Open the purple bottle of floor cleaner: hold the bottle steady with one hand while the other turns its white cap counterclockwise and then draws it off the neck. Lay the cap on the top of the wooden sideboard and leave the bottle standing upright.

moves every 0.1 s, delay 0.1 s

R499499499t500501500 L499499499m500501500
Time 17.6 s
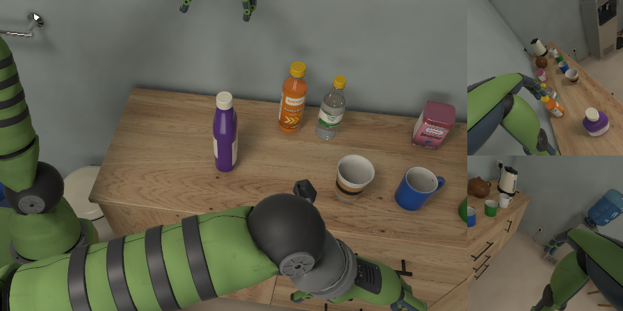C554 R544646296500600500599500486118t515472641i523610644m506610644e428611273 L493634447500600500401500514118t515527641i523390644m506390644e390601405

R494499505503499500500i500499500 L499500498499500500500t500495502i500506500m500506500
R488500515507498499500t500516505i499488501m500492500 L500502495498499500500t500489502i500512500m500512500
R478500529513496498500t500503501i500498500m500497500 L500506492495499500500t500489501i500512500m500512500
R469501542519495496500i500499500m500497500 L501509489493498500500t500492503i500512500m500512500
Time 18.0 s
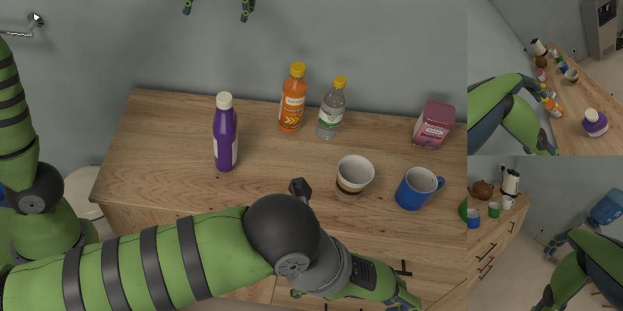C554 R542647299500600504599500487108t515481644i523603644m506606644e426610272 L493635447500600498401500514105t515519643i523399644m506399644e390601405

R463504551523494496500 L502512488492498501500t500489500i500512500m500512500
R460507556525495497500 L503513488491497501500t500486501i500512500m500512500
R460510557526496498500t500499500 L503514488491497501500i500505500m500505500
R461512557526498498500 L502514489490497500500t500497500i500504500m500504500
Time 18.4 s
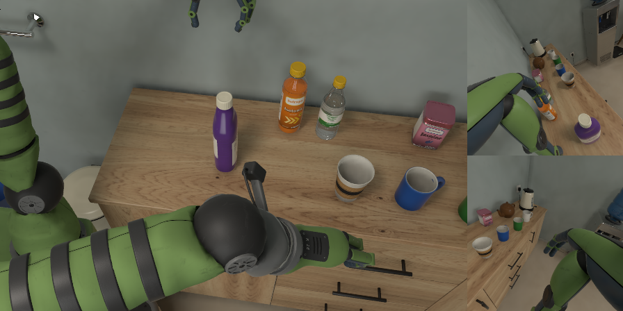C554 R530648318503595530600499493113t515477642i523605644m506606644e415603266 L494639443499599489401500511076t515505645i523414644m506414644e391601406

R461514557525499499500 L502514489491497500500t500497497
R461517557525500499500 L501514490490497500500t500502501i500504500
R462521557524501500500 L501514490491497501500t500482504i499516498m500509499
R463524556524503500500 L501515491491498501500t500501498i500499500m500501500
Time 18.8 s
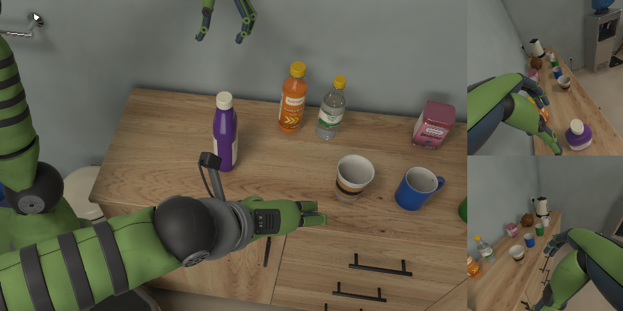C554 R517653339503582557600500494114t515476642i523605644m506605644e407600261 L495645439499597477400501507071t515504647i523418644m506417644e391601406

R463527556523504501500 L501515491491498500500t500504497i500499500m500501500
R464530555522505501500 L501515492490497500500t500489501i499507499m500504499
R465534555521506501500 L500515493490497500500t501464503i498522495m500511497
R467537554520508500500 L500516493491497501500t500503498i501493500m500496500
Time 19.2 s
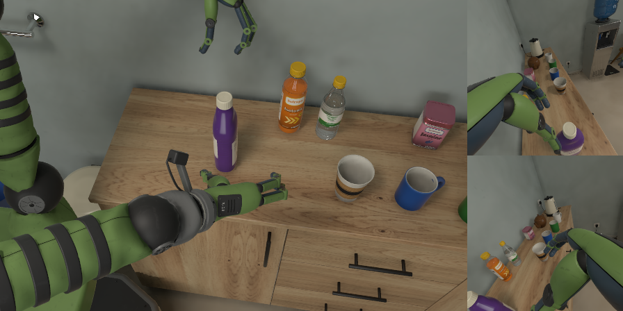C554 R505662360506565576599503490114t515476642i523605644m506605644e403599262 L496650435500594467400501504053t515493648i522428643m506423643e392601406

R468541554519510499500 L500516493491497501500
R470545553519511498500 L500517494491497501500t500521496m500491502
R474549550518513495500 L500517495491497500500
R478554548518515493500 L500517495491498500500
